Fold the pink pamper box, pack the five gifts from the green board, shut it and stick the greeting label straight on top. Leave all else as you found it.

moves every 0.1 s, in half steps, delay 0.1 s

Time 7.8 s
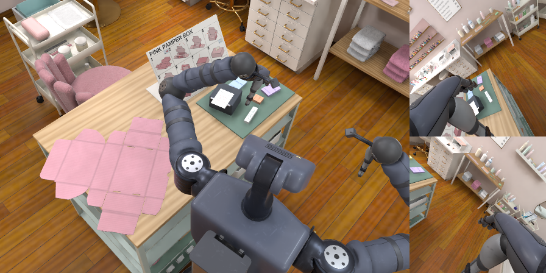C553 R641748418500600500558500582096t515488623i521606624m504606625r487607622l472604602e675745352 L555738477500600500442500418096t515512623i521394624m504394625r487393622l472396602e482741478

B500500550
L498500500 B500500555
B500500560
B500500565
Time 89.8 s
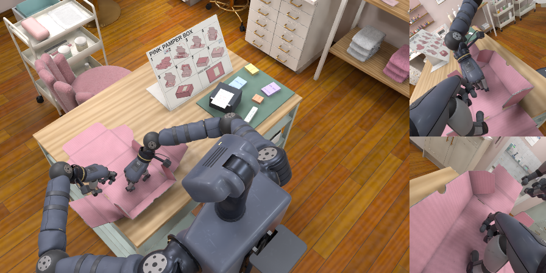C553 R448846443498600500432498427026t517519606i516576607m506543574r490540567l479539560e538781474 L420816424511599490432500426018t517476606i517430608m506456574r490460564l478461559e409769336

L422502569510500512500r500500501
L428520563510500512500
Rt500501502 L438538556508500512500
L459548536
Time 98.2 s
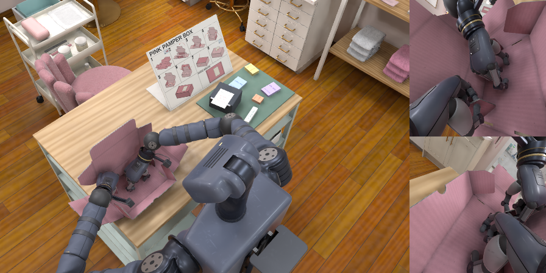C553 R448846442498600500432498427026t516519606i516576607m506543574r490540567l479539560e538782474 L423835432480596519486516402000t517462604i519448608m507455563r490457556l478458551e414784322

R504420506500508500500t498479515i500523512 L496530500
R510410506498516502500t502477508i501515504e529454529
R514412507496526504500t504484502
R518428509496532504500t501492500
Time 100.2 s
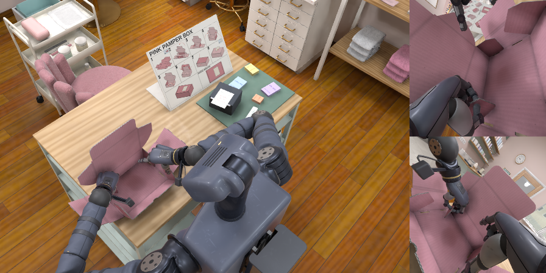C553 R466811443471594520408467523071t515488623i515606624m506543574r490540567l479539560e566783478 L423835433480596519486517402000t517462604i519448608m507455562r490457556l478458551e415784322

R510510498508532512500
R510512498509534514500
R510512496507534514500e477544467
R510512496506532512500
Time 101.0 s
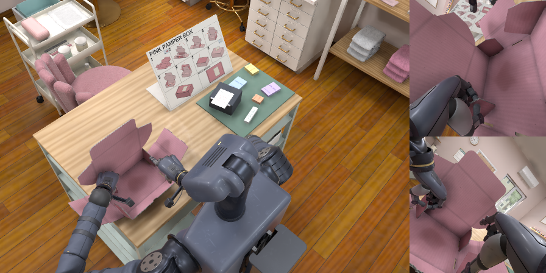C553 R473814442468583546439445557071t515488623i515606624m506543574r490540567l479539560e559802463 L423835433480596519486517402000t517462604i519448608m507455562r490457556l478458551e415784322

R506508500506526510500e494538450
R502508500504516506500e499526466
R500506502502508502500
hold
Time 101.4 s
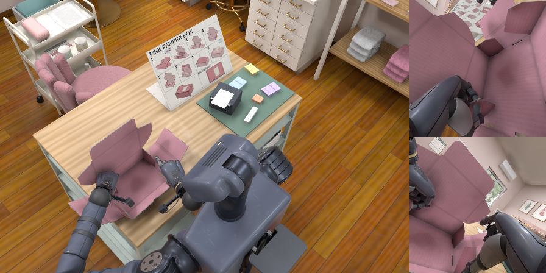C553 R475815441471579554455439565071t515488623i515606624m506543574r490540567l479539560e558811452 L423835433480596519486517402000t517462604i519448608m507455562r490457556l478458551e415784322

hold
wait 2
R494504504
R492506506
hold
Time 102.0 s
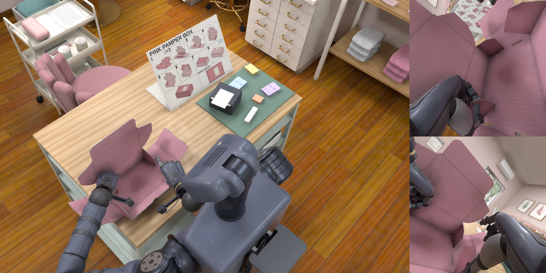C553 R475815441472578555456438565071t515488623i515606624m506543574r490540567l479539560e557811452 L423835433480596519486517402000t517462604i519448608m507455562r490457556l478458551e415784322

R494504504
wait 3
Rt500497499i501504498m500501505r500500501
Rt499489495i503513494m499510522r500502513l501499504
Rt498482489i504518489m497544539r497525541l499506529
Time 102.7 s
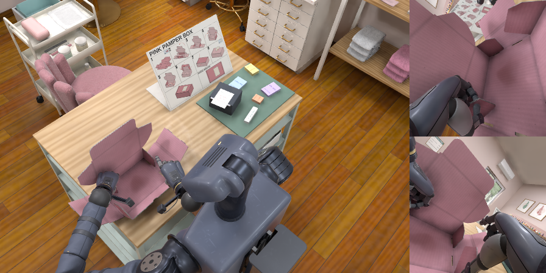C553 R475815441472578555456438565072t515488623i515606623m506544575r490540567l479539560e557811452 L423835433480596519486517402000t517462604i519448608m507455562r490457556l478458551e415784322

Rt502480485i505517488m498577529r496566544l494540545
Rt502486488i503511490m500575509r498586521l488577525
Rt500493493i502507493m499546493l492575497
Rt499497497
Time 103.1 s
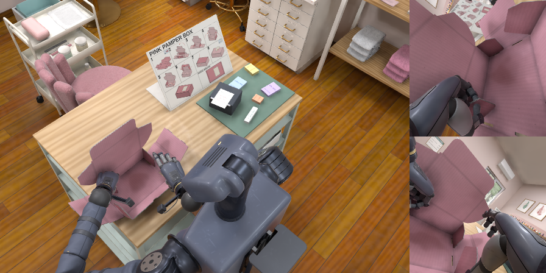C553 R475815441472578555456438565096t516466609i520626611m504614614r486599616l472577607e557811452 L423835433480596519486517402000t517462604i519448608m507455562r490457556l478458551e415784322

Rt499499499r501509495l502512490
R496506504t500503503i500497503m500497503r500500501l501504496
R496522504t500505504i500498502m500499501e515510485
R494540504t500502502i500498502m500498502e529520471
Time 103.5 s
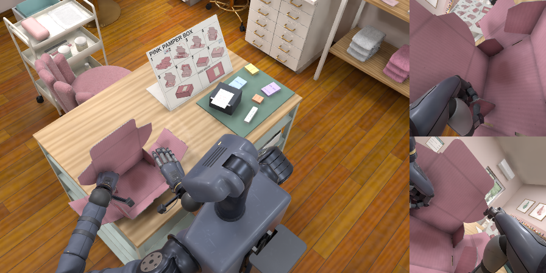C553 R475816441472578555456438565096t515464607i521629608m504629609r488629606l470621589e557811452 L423835433480596519486517402000t517462604i519448608m507455562r490457556l478458551e415784322

R494546502t500506504i500497502m500498501e531522467
R496548502t500513507i500493504m500495502e529518469
R496548504t500502501i500499501m500500501
R494546506t500495497i500502499m500501500
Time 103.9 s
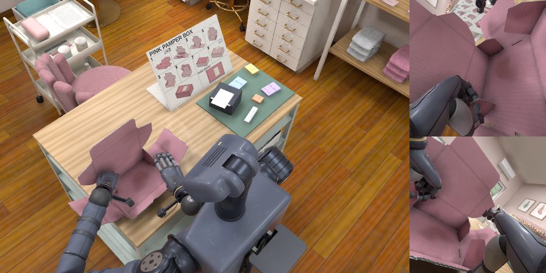C553 R474826441472579555456438566096t515475614i521622612m504625611r487627608l470622587e565816445 L423835433480596519486517402000t517462604i519448608m507455562r490457556l478458551e415784322

R486530511m500502500
R481510517
R479498519498500500500
R483496515496500498500
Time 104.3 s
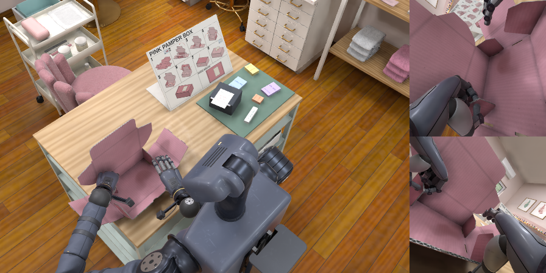C553 R472830444472579555456438566096t515467610i521626610m504627611r487627608l470622587e564816445 L423835433480596519486517402000t517462604i519448608m507455562r490457556l478458551e415784322

R483494515494500494500
R481492517492500494500
R479494519490500494500t501501501
R477494519490500494500
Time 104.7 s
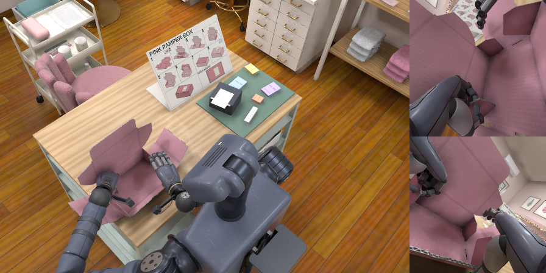C553 R469829446474581552455442568096t514466609i521626610m504627611r487627608l470622587e562815446 L423835433480596519486517402000t517462604i519448608m507455562r490457556l478458551e415784322

R477496519492500494500
R477498519492500492500t502502501
R477500519490500492500
R477502519490500494500e480492511
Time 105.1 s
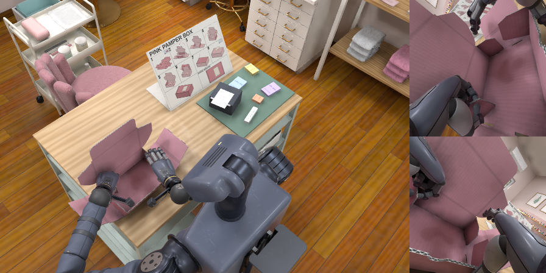C553 R466827449478586546452449572096t514466609i521626610m504627611r487627608l470622587e558814447 L423835433480596519486517402000t517462604i519448608m507455562r490457556l478458551e415784322

R477502521492502494500
R479506519492502494500t502501502
R484512511492500496500
R494520504494500496500t503502502
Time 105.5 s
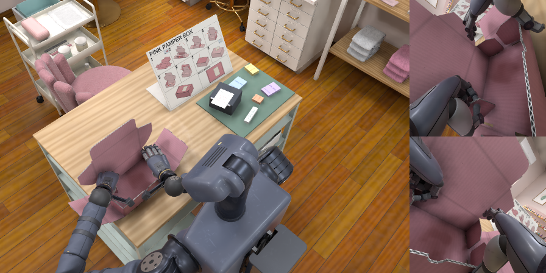C553 R462828452482590539450457575096t514467610i521626610m504627611r487627608l470622587e554813448 L423835433480596519486517402000t517462604i519448608m507455562r490457556l478458551e415784322

R498524500494502496500t503502501
R500526500494502494500
R502526504490500492500
R504526506486500491500t500501500
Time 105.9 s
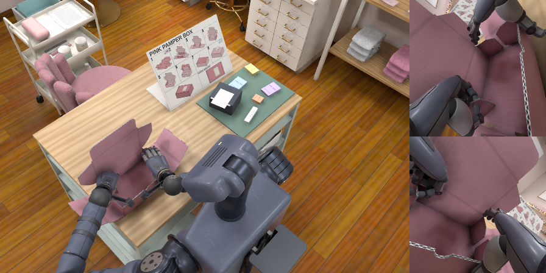C553 R462831451485592535449462577096t517468610i521626610m504627611r487627608l470622587e555814447 L423835433480596519486517402000t517462604i519448608m507455562r490457556l478458551e415784322

R504524504481500485500
R502524502475500481500t499501500
R500524500473500479500e482496503
R500530500473502475500m501497502r500498502l501498502
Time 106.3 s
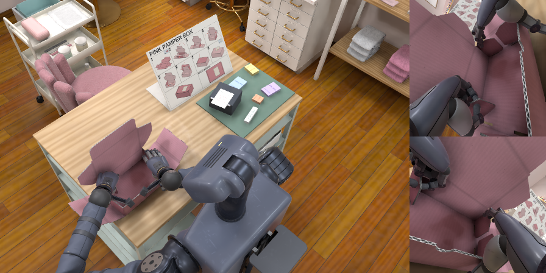C553 R464834450494598521446479581096t516467610i521626610m503634606r487627608l470622587e553813447 L423835432480596519486517402000t517462604i519448608m507454562r490457556l478458551e415784322

R502534502473502471500t500503502i500498501r500495504l501497503 L496532504
R504538502471500467500t500505503m502491506
R502538504475500465500t500504503m502487510 L496532504
R502540504477500467500 L498534504
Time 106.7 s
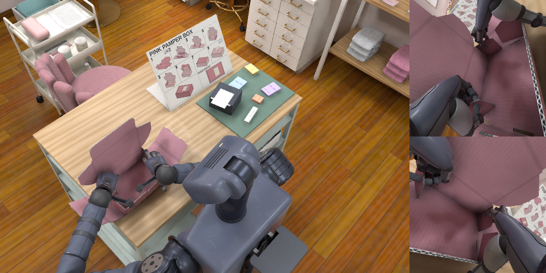C553 R465834448506599514445492583096t515469611i521624611m502644597r484628608l471620590e548813447 L423835432480596519486517402000t516462604i519448608m507454562r490457556l478458551e415784322

R502540504479500471500r504495503
R502540504481500475500
hold
hold
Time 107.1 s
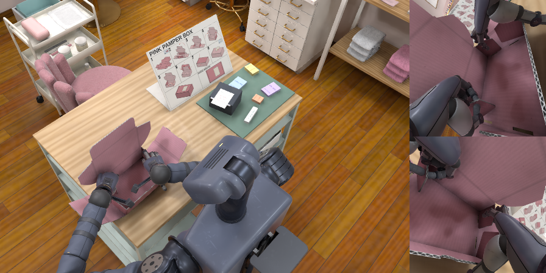C553 R465834448516598514445497583096t514471612i521624611m500647593r483629608l471619590e543812447 L423835432480596520485517403000t516462604i519448608m507454562r490457556l478458551e415784322

R500524504488500494500m504485514r504494504l501499501
R498512504498500504500t501499499i500501499m504485513r503496502l501500500
R496500502504500510500t501496496i500504497m503486511r503500498l500503497
R492484502513500516500t501494495i500506496m501496503r503503496l499504496
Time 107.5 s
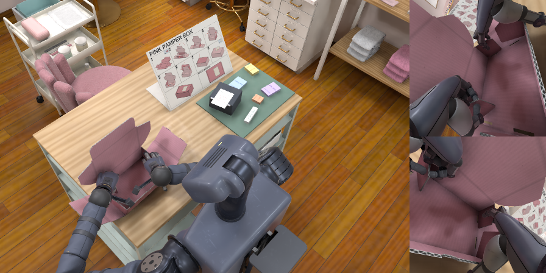C553 R465834448512598519445491583096t514469611i521624611m504633606r484626609l471619590e546812447 L423835433480596519485517402000t517462604i519448608m507454562r490457556l478458551e415784322

R492482504519500519500t501495496r503505496l498505494e512496510 L496532496
R494482504521500521500t501497497
R504476500519500521500t501498499r501501499
R512466492519498521500
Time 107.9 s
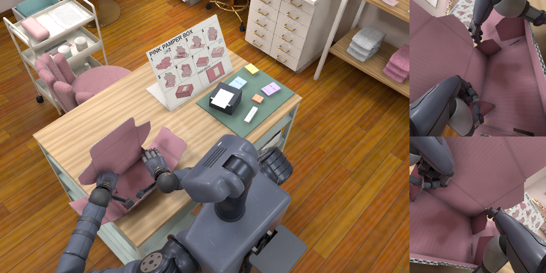C553 R464830449499595532447472580096t515463606i521630607m504631608r487631605l470623586e548812448 L423835433480596519485517402000t516462604i519448608m507454562r490457556l478458551e415784322

R517460485519496519500
R521458481517496515500t499501500e527514483
R525456483517498513500t499501500e533524465
R525458483517498515500e535526459
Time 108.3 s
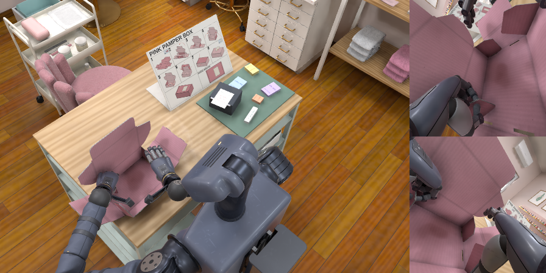C553 R469819445482587546452452573096t515463606i521630607m504631608r487631604l470623586e556815445 L423835433480596519485517402000t517462604i519448608m507454562r490457556l478458551e415784322

R523470483517496515500e541522462
R521484485515496513500e543516466
R512504494508498508500e535512473
R500522500e523508479
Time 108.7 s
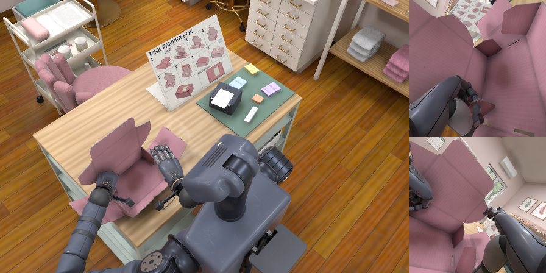C553 R474813441472579554456439566096t515463606i521630607m504631608r487631604l470623586e564819438 L423835433480596519485517402000t516462604i519448608m507454562r490457556l478458551e415784322

R496520504
hold
hold
hold
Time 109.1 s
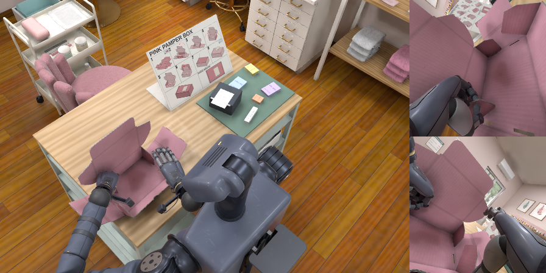C553 R475815441471578555456438566096t515463606i521630607m504631608r487631604l470623586e566819437 L423835433480596519485517402000t516462604i519448608m507454562r490457556l478458551e415784322

R492522506t500502501i500498501m500499500r500496503l501499501
R490542508500498500500t500508506i500494504m500497502
R492548510t500503502i500498501m500499500r500497503
R492546510500498500500t500508506i500495503m500497502
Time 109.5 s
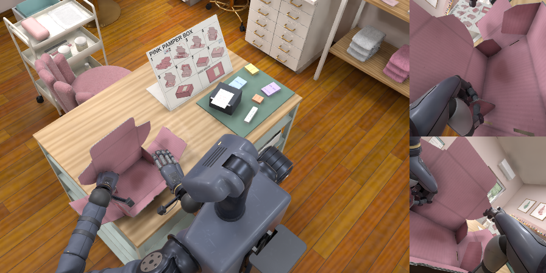C553 R474821442471578555456438565096t515467609i521626610m504629609r487627607l471621588e567819437 L423835433480596519485517402000t516462604i519448608m507454562r490457556l478458551e415784322

R492548510500496498500t500499500i500500501m500498503
R492546510t500503502i500498502m500499501
R485528515t500497498i500501499m500499501e498496510
R479508519
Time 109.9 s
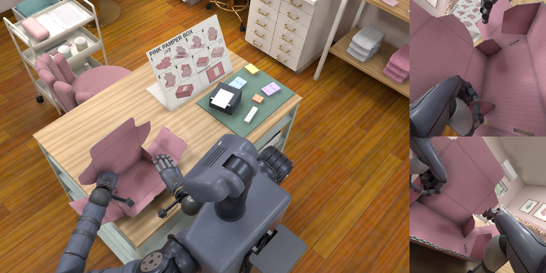C553 R472830444470578555455438564096t515470611i521624611m504627610r487627608l471621589e570818438 L423835433480596519485517402000t516462604i519448608m507454562r490457556l478458551e415784322

R479498517498500498500i500502499
R481496515496500498500i500501500m500500501
R481494515494500496500
R481494515490500494500
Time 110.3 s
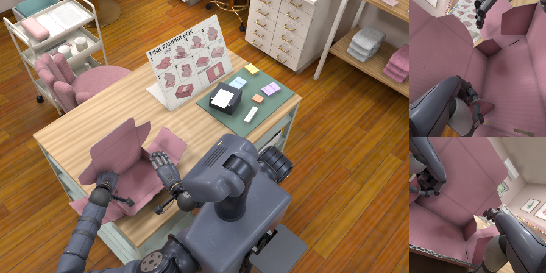C553 R469829447471580553454440565096t514467609i521626610m504627611r487627608l471621588e568818439 L423835433480596519485517402000t516462604i519448608m507454562r490457556l478458551e415784322

R479494517490500492500t502500501
R477496519492500492500
R477498519492500494500
R479498517490500494500t502501501
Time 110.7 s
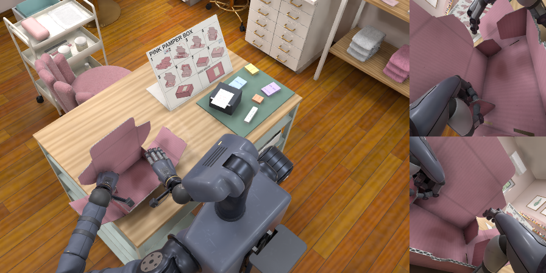C553 R465828450476585547451448569096t514466609i521626610m504627612r487627608l471621588e563818440 L423835433480596519485517402000t516462604i519448608m507454562r490457556l478458551e415784322

R477500517490500494500
R477502519492500492500
R477504519492500492500
R479506517492502494500t502502501e478494509
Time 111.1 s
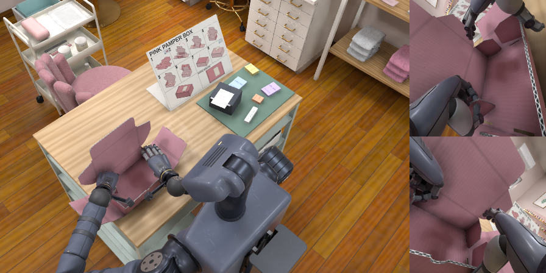C553 R462827453479589541448454572096t515466610i521626610m504627612r487627608l471621588e559817441 L423835433480596519485517402000t516462604i519448608m507454562r490457556l478458551e415784322

R486514511494502496500e486496507
R494520504494500496500
R498524500494500494500
R500526500494502494500
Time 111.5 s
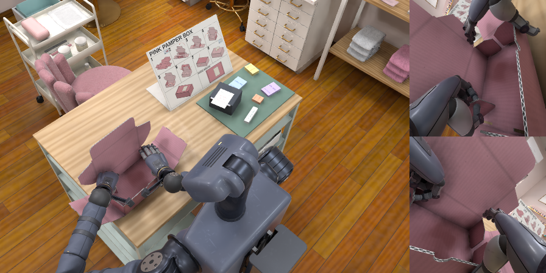C553 R461830453483592536447461575096t516467610i521626610m504627612r487627608l471621588e557817442 L423835433480596519485517402000t516462604i519448608m507454562r490457556l478458551e415784322

R502526504490502492500
R504526506486500489500
R502524504481500485500
R500524504477500483500
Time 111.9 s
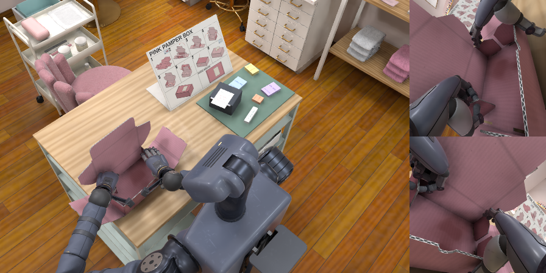C553 R462834452489595528445471578096t516467610i521626610m504627612r487627608l471621588e557817441 L423835433480596519485517402000t516462604i519448608m507454562r490457556l478458551e415784322

R500520502475500481500t500501501
R500518498475500477500
R502516498479500475500t499502501
R502514500485500475500r502498501
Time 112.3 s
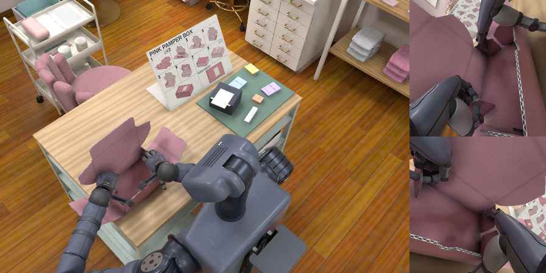C553 R464837451506599509443496582096t516467610i521626610m504627612r485629607l471621588e551816441 L423835433480596519485517402000t516462604i519448608m507454561r490457556l478458551e415784322

R500514498489498474500r503497501
R498512498493498478500r504497502
R498510498497498484500t499501501e478492507
R496508498500496488500r506496503
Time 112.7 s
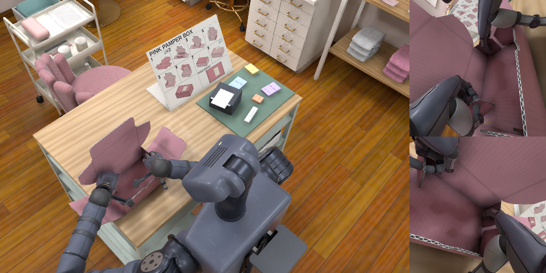C553 R466838450519598506443506582096t515468610i521626610m505627612r484629606l471621588e546815441 L423835433480596519485517402000t516462604i519448608m507454561r490457556l478458551e415784322

R494510500500496490500m498499500
Rr507495503 L498530498
R494508498498498496500m497499500r508495503
Rt501500500m496499500r508494504
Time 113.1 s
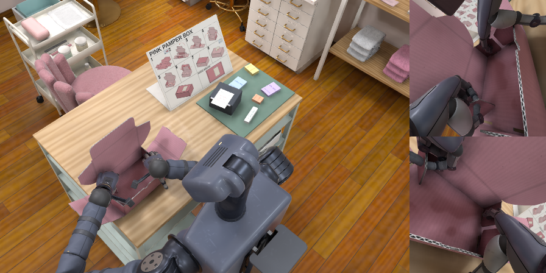C553 R466838451522597507443507582096t514468610i521626610m506627611r484629606l471621588e544815442 L423835433480596519485516402000t516462604i519448608m507454561r490457556l478458551e415784322

Rr509494504 L494504504500500500500t503483490i503517487
Rm495499500 Lt501494497i501507496m500500501
Rt501501500r510494503 L496506506t500501500i500499500
Lt500502500i500498500m500499500
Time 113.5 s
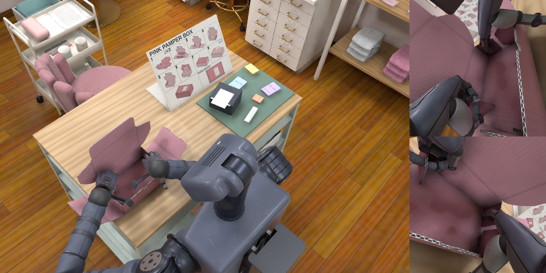C553 R465838450522597507443507582096t515467610i521626610m506626611r485627608l471621588e544815442 L422835433480596519486517402000t516462605i519448608m507454562r490457556l478458551e414784322

Rm494501500 Lt500504500i500496500
Rm493501500r509495503 Lt500505500i499495500
Rm492501501r510496503 Lt500512502i498486500m500501502r500502504l500502504
Lt500513502i498485499m500502506l500501503
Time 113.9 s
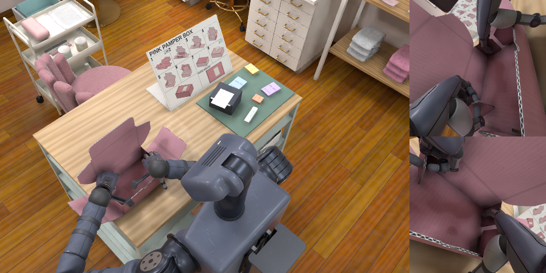C553 R465838450521597507443507582096t515467609i521626610m507626612r486627608l471621588e544815442 L423836433480596519486516402007t516469605i518441608m507454562r490457556l478459552e415785322

R500510500m491501500r510495502 L498498500t500511502m500502509r500502507l501502506
L496474496t501507501m500502508r500500504l500500503
Rm490501499 L494448492t501505500i500499500m500500507r500500504l500500503
Rm489501499 L491438486498506498500m500500504r500500502l500500502
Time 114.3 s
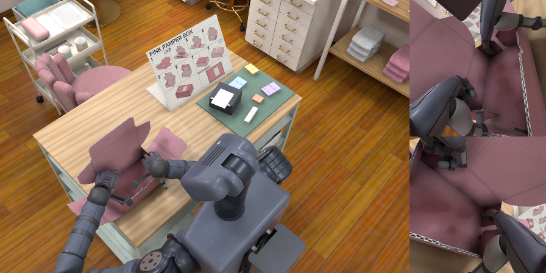C553 R465838450521597507442506582096t515467609i521626610m507626612r486626608l471621588e544815442 L422831433480596519485517402022t516480607i517430607m507456571r490459563l478460557e414783322

Rt500502501r511496502 L489444480494514494500t500499499r500500502
Rm488501499 L487456474492520490500t500495500r500500502
L487468470490524488500l501500501
Rm487501499r511495502 L487472468489526486500r500501501
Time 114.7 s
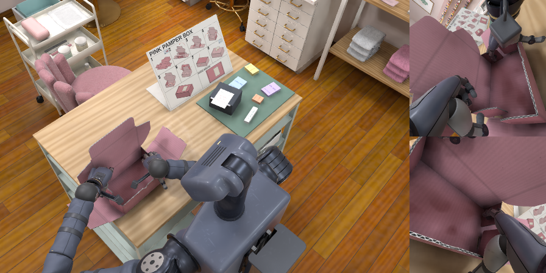C553 R465838450521598507442507581096t515467609i521626610m507626612r486627608l471621588e544815442 L420819426488598516473512405020t516478606i517430607m507456574r490459565l478460559e409772317

L487472468489528486500
Rm486501499 L487470468489528486500
Rt500501501r512495502 L489472470491526486500
L493478478494520490500
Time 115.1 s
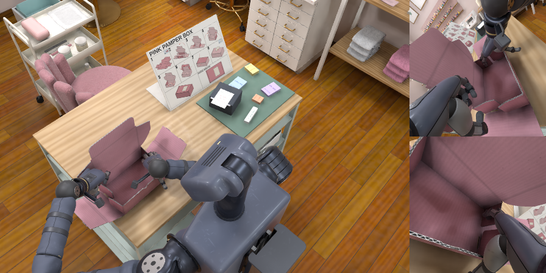C553 R465838450521598507442507581096t515467609i521626610m506626612r486627608l471621588e544815442 L419813420499599511456509410019t517476607i517430607m507456574r490460566l479460559e407767315

Rm485501499 L493486486494514492500
L496494492
Rt501500500m484501498r513495501 L498500500498502498500
L498502502
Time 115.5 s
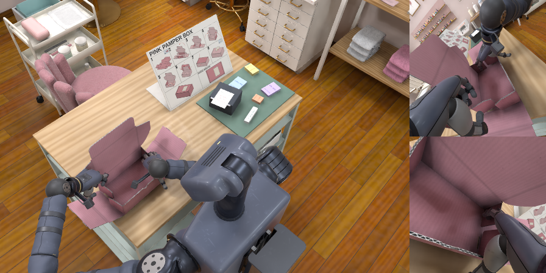C553 R465838450521598507442507581096t514467610i521626610m506626612r486627608l471621588e544815442 L418810416504600508449509414019t517476606i517430607m507456574r490460566l479460559e407766315

Rm483502498
hold
hold
Rm482501499r514496502 L500500500
L502498500
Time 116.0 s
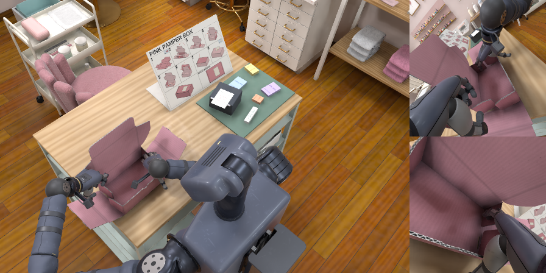C553 R465838450521598507442507581096t515467609i521626610m506626611r486627607l471621588e544815442 L418810416505600507449509414019t517476606i517430607m507456574r490460566l479460559e407766315

hold
Rm481501498
hold
Rm480501498r515494502
Lt500500501i500499502
Lt501505508i499493510m499500510r500500503l500501501
Rm479501498 Lt501516516i500480517m498488533r499501521l501504511
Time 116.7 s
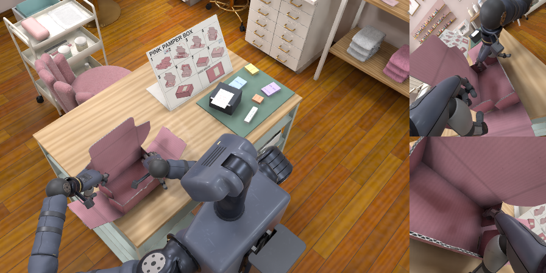C553 R465838450520598507442507581096t515467609i521626610m506626612r486627608l471621588e544815442 L419810416504600507449509414021t517477609i517427611m506456577r490460567l479461559e407766315

Rr516494502 Lt500528515i502474514m498467546r497478548l499493536
Rt501500500m479501497 Lt499528508i504475505m498446537r495444551l495462547
Rm478501497 L498502502t499520501i504486500m499452518r498440532l491435530
Lt498509499i503493499m500470504r500459508l494444507
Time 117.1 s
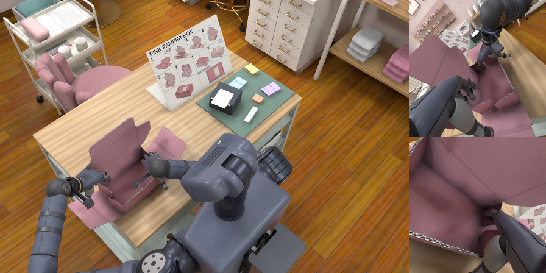C553 R465838450520598506442507581096t515466609i521626610m506626612r487628608l471621588e544815442 L418810416504600507449509414092t517509624i520397624m504407625r486413623l474426610e407766315

Lm500487500r502481498l499475496
Rm477501497r516493501 Lt499501500r501491498l500491495
Ll500495497
hold
